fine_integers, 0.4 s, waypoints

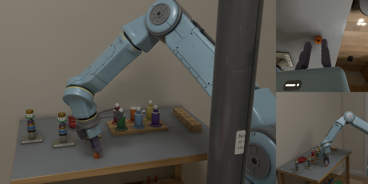R 524 273 838, 7 -25 -97, -97 -25 -1, 26. Base. Camera -416 413 1297, 92 -27 -28, -28 -96 0
52362,27292,83802,23465,-18180,3148,2640,0,0,0

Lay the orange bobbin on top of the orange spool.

52471,27256,81590,23460,-18171,3124,2640,-2,-2,0
